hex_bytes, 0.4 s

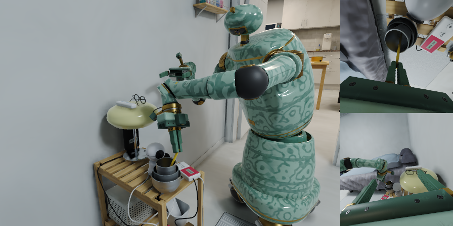R 9 106 1025, -44 7 -90, -90 0 44, 110. L 16 313 647, 11 87 -48, 74 26 62, 6. Camera 965, -1 28 96, 100 3 0

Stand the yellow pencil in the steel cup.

8008018008008008000008038057FF7F67F680A96A
